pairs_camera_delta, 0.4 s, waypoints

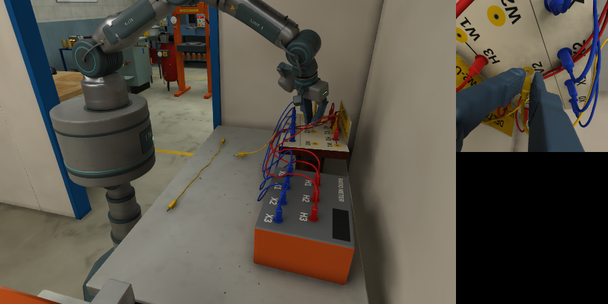R 267 -103 927, 27 69 67, -65 -39 66, 11. Base. Camera 532, -2 -89 -46

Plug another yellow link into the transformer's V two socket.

position x=+4 y=+8 z=+8 grip=-11 | base forward=+0 left=+0 turn_left=+0.0
